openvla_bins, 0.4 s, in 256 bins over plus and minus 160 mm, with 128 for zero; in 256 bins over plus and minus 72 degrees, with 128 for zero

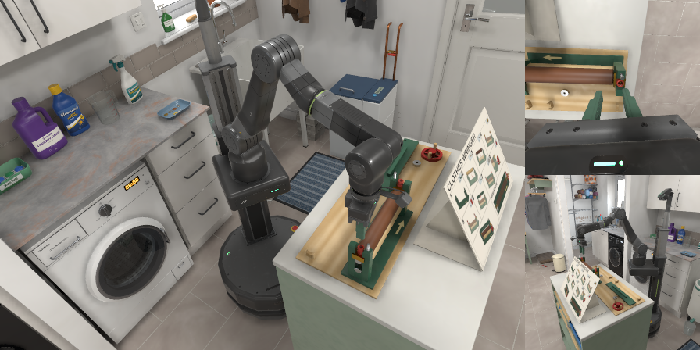R 260 137 887, 15 74 65, -49 63 -60, 35. Base. Camera 937, -15 -74 -66

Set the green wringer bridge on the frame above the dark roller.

156 73 160 124 108 111 81 128 128 128
